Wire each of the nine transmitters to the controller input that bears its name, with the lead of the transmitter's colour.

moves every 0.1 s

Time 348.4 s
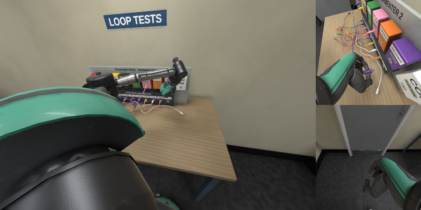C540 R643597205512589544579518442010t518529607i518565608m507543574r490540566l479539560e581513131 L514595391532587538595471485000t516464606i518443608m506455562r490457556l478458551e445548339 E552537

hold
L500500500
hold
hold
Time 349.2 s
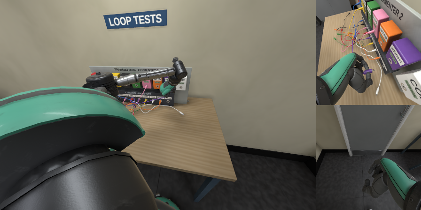C540 R643597205512589544579517442010t518529607i518565608m507543574r490540566l479539560e581513131 L514595391532587538595471485000t516464606i518443608m506455562r490457556l478458551e445548339 E552537

hold
L500501508
L500503517
L499504524t503484491i503516490
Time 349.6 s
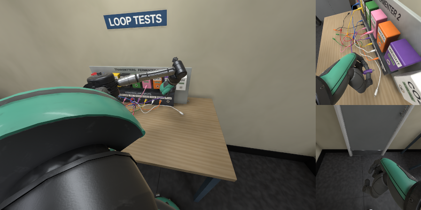C540 R643597205512589544579518442010t518529607i518565608m507543574r490540566l479539560e581513131 L514596395532587538595471485000t516465606i518444608m506455562r490457556l478458551e446548340 E552537

L499504526t503487493i503514492e508500502
L499504522t502488494i502512493e508500502
L499502515t503486493i503514492e507500502
L500501507t502487493i501513492
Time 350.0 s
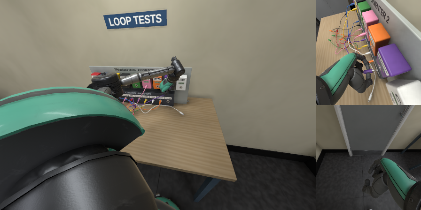C540 R643597205512589544579517442010t518529607i518565608m507543574r490540566l479539560e581513131 L513598404532587537595471486000t516465606i521444608m506455562r490457556l478458551e449549340 E552537

Lt503492496i499508496
hold
hold
hold
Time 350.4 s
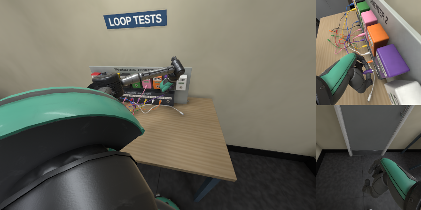C540 R643597205512589544579518442010t518529607i518565608m507543574r490540566l479539560e581513131 L513598404532587538595471485001t516465607i520444608m506455562r490457556l478458551e450549341 E552537

L500500502501495500500
L501501504502491501500
L502501506502492501500
L502501506501495501500
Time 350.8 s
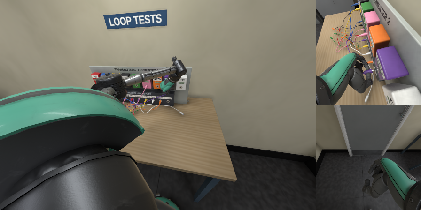C540 R643597205512589544579517442010t518529607i518565608m507543574r490540566l479539560e581513131 L514598406528586542596472493001t516465607i520444608m506455562r490457556l478458551e453550341 E552537

L501500506
L501500505
L501499506
L501499506
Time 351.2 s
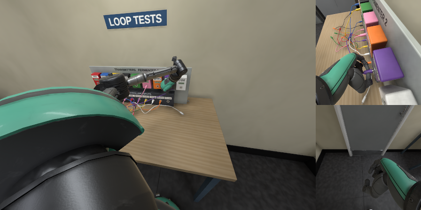C540 R643597205512589544579517442010t518529607i518565608m507543574r490540566l479539560e581513131 L514598408527586543596473495001t516465607i520444608m506455562r490457556l478458551e455550341 E552537

hold
L501500502t503489495i501510494
Lt503488494i501512493
Lt504486492i502514491
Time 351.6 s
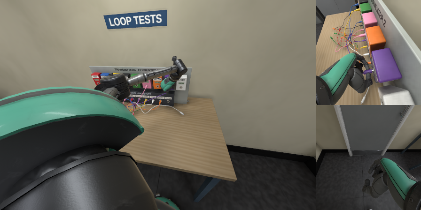C540 R643597205512589544579518442010t518529607i518565608m507543574r490540566l479539560e581513131 L514598409527586543596473495000t516465606i521444608m506455562r490457556l478458551e456551342 E552537

Lt504485491i501515490
Lt504483490i501516489
Lt504482489i503517489
hold
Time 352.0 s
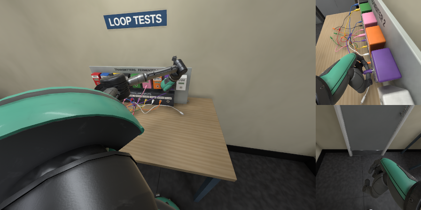C540 R643597205512589544579518442010t518529607i518565608m507543574r490540566l479539560e581513131 L514598409527586543596473495000t515465606i519444608m506455562r490457556l478458551e456551342 E552537

L501499502501499499500
L501498503503499499500
L501497504503499500500
L502496504502499500500
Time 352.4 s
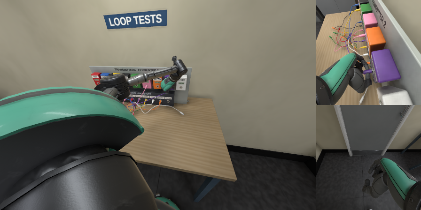C540 R643597205512589544579518442010t518529607i518565608m507543574r490540566l479539560e581513131 L514598410526585546596473495000t514464606i519444608m506455562r490457556l478458551e456551342 E552537

L503496505
L503496506
L503496506501500500500
L503496506
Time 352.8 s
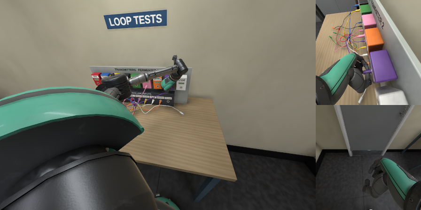C540 R643597205512589544579517442010t518529607i518565608m507543574r490540566l479539560e581513131 L515597411526585546596473496000t514464606i519443609m506455562r490457556l478458551e457551342 E552537

hold
hold
L501498501
L500499498t506486492i503515490
L500499497t505489494i502513492
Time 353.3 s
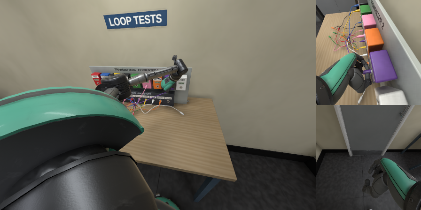C540 R643597205512589544579517442010t518529607i518565608m507543574r490540566l479539560e581513131 L515597411526584547596472495000t514464606i519443609m506455562r490457556l478458551e456551341 E552537

L500499496t505491496i502511494
L500499495t504492497i501509495
L500498494t503493497
Lt503494497i500507496
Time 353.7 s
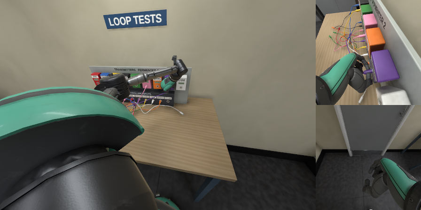C540 R643597205512589543579517442010t518529607i518565608m507543574r490540566l479539560e581513131 L514597410527584547596472495000t516465607i520443609m506455562r490457556l478458551e455551341 E552537

Lt502494497i500507496
L501499497t501495497
Li500506496m500500501r500501500
Li501506497r500501501l500500501
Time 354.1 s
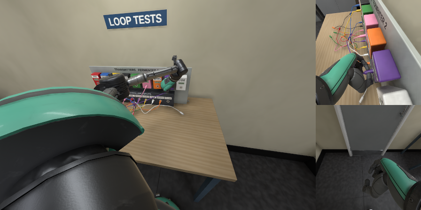C540 R643597205512589543579517442010t518529607i518565608m507543574r490540566l479539560e581513131 L514597409526584547596472495001t518465607i519443609m506455562r490457556l478458551e455551341 E552537

R500499500 Lm500500502
R501496505500498500500 Lt500497498i500502498m500501503r500501502l501501503
R501494512500494499500 Lt500502499i499497498m500500506r500502506l501501503
R501495518500489498500 Lt500505500i499493499m500500506r500501504l500501504
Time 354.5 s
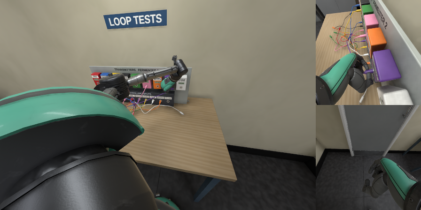C540 R643595209511589544583517446010t518529607i518565608m507543574r490540566l479539560e581514131 L514597409527584547596472495002t518466606i518441608m506456568r490459560l479460554e455551341 E552537

R501497522500485497500 Lt500506501i499493499m500500504r500501503l500501503
R499500524500482497500 Lt500504500i500494499m500500502r500500502
R497502525501482498500t500498500i500501500 L499499499i500498500m500500502r500500502l500500502
R495503524501482498500 L496492494m500501504r500500502
